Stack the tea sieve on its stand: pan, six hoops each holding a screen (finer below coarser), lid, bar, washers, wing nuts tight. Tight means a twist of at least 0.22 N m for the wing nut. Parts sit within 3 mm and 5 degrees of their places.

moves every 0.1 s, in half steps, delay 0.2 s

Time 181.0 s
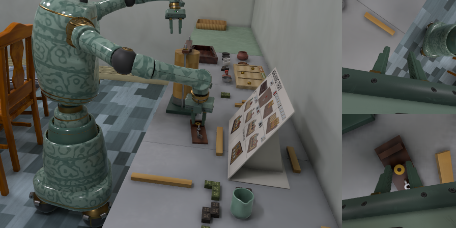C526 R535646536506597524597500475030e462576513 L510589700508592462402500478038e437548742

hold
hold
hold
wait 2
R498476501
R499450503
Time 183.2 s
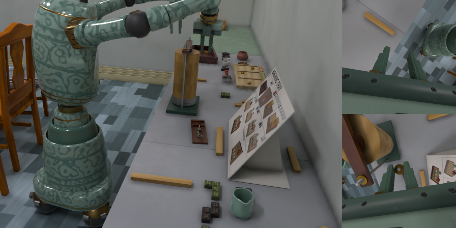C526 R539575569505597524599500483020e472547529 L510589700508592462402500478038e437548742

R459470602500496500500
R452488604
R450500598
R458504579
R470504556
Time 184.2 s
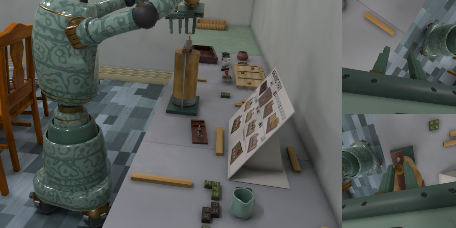C526 R524567605504597524599500485020e477541542 L510589700508592462402500478038e437548742

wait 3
R499502503
R500502506
R499502509
R499502511
R499504511
R501506508
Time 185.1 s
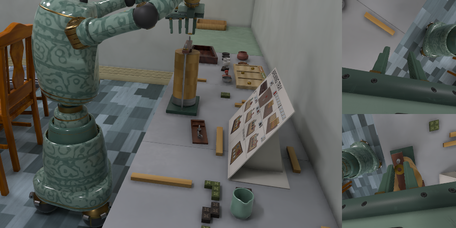C526 R524568606504597524599500485020e477542543 L510589700508592462402500478038e437548742

R501508508
R498508507
R498508507
R499508504
R499510503
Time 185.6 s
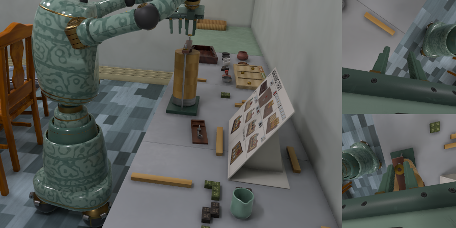C526 R524570609504597524599500485020e478543544 L510589700508592462402500478038e437548742

R498510501
R497510499
R497510499
R497510499
R500510500
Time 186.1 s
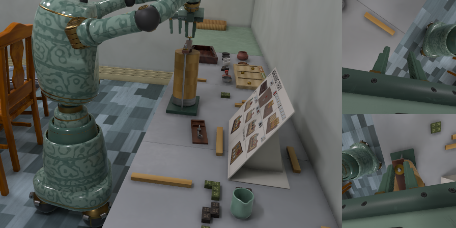C526 R524572609504597524599500485020e479544544 L510589700508592462402500478038e437548742

R500510500
R497512499
R497508499
hold
hold
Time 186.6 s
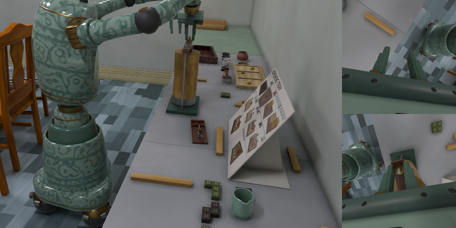C526 R524576609504597524599500485020e479546543 L510589700508592462402500478038e437548742

R500500500500500500510
hold
hold
hold
R497488499
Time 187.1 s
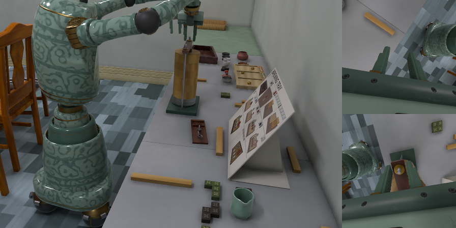C526 R524576609504597524599500485030e479547543 L510589700508592462402500478038e437548742

R497466499
R499454498
R502456493
R510464472
R523472440
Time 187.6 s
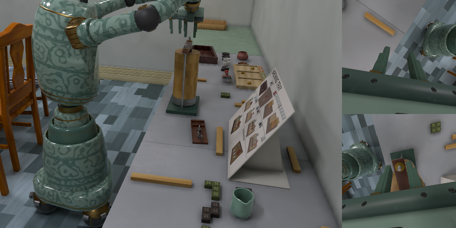C526 R524571609504597524599500485030e479543544 L510589700508592462402500478038e437548742

R531480414
R536488402
R534500398502498499500
R532514397504498499500
R527530401
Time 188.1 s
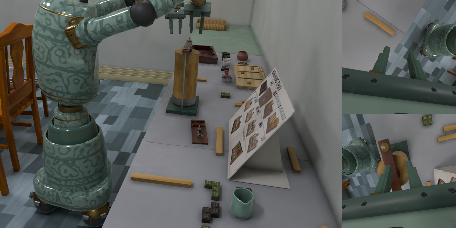C526 R530564593504597525599500485030e475539539 L510589700508592462402500478038e437548742

R518550408504500499500
R511566417504498501500
R504576423504498501500
R500582429504498499500
R495584432506498498500
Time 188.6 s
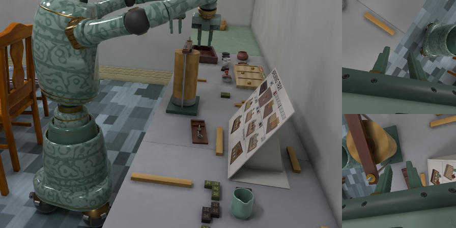C526 R537574568504596529599500487030e471546528 L510589700508592462402500478038e437548742

R493586433506498498500
R494588435504498501500
R494588437504498501500
R492588437506498498500
R492588437506498498500
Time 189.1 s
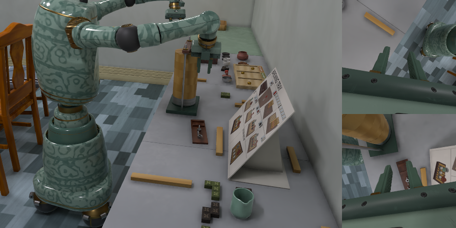C526 R537597549504594533599500489030e465558516 L510589700508592462402500478038e437548742

R492588437
R493588439504500501500
R491588440
R493576446504500499500
R493556458
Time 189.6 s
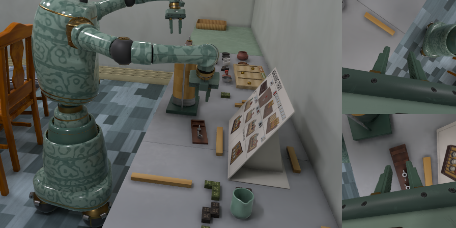C526 R535621533503593537600500490030e461568512 L510589700508592462402500478038e437548742

R496534476
R499514490
hold
hold
R498498501
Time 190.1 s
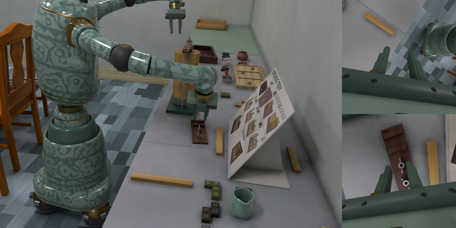C526 R534634524504592539600500491030e461573512 L510589700508592462402500478038e437548742

hold
R500508500
R500524500500502500500
R502540499
R502550499500502500500
R499548498
R497536499
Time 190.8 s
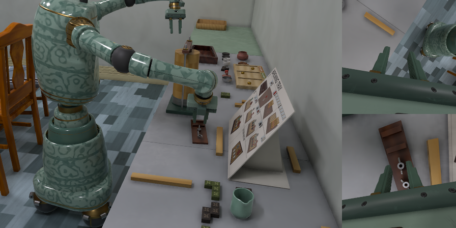C526 R534639524504592539599500490030e462575513 L510589700508592462402500478038e437548742

R498520501
R498508501
hold
hold
R499498498500502500470
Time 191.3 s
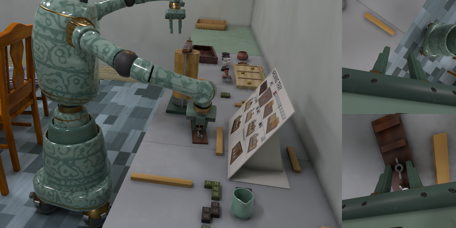C526 R534647524504592539599500489030e463579515 L510589700508592462402500478038e437548742

hold
hold
hold
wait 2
R500478500
R501452502
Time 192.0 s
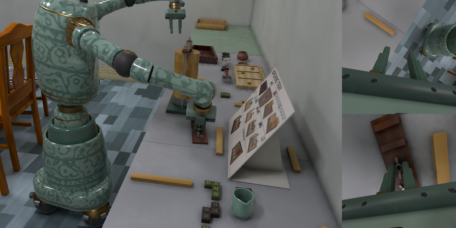C526 R534647523504592539599500488016e463579515 L510589700508592462402500478038e437548742

R499422509
R500404519
R501394529
R501396542500498500500
R502400550500496500500
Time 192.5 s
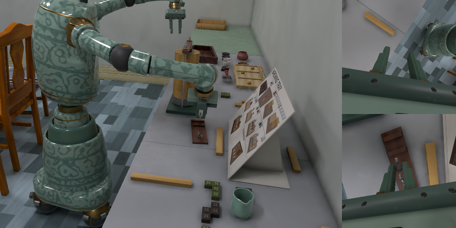C526 R535630526505592539599500488016e461573512 L510589700508592462402500478038e437548742

R502404558500492500500
R501406563500484500500
R500408565500480500500
R501408567500476500500
R501408567503474501500
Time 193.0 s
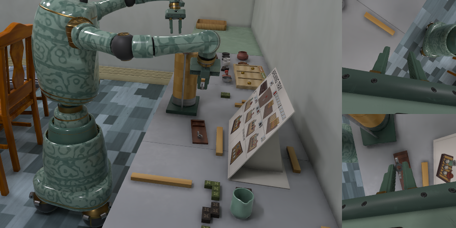C526 R535605540502592538600500496016e462563512 L510589700508592462402500478038e437548742

R499410570503470501500
R498412570500470500500
R496414573500470500500
R493418576500470500500
R489428582500470500500
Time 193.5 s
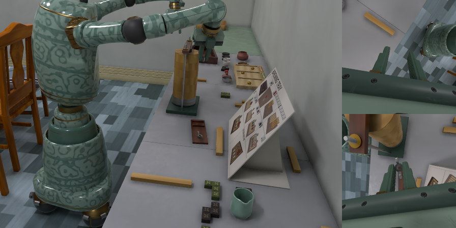C526 R535581558492592538598500521016e470551524 L510589700508592462402500478038e437548742

R482438588500470500500
R477456596500472500500
R472476602500472500500
R468494603502476499500
R467506599502478499500
